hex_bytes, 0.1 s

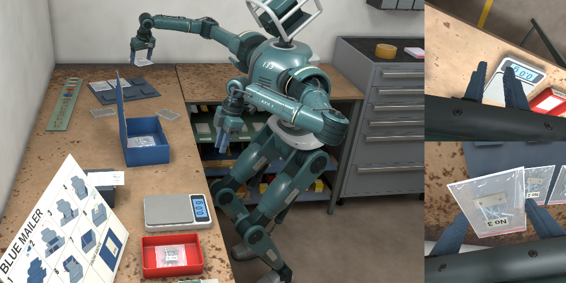R -300 769 2099, -17 96 21, -77 0 -64, 81. L 74 741 1263, -19 98 -8, 39 0 -92, 24. Base. Camera 913, 3 50 87, 100 -6 0

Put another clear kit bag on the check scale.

8FF8727A67A77FC6AA4BB800800800800800800C70800800800
